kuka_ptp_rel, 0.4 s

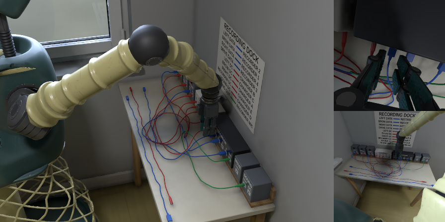R joints 135 27 21 104 -49 -47 42, 746 -258 849, 0 0 -100, -13 -99 0, 25. Torso joints 534. Base. Camera 76 -1418 1904, 31 75 -59, 92 -38 0

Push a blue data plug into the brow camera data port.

PTP_REL {A1 1.72, A2 -1.75, A3 4.65, A4 2.47, A5 -0.56, A6 -2.19, A7 -3.28}
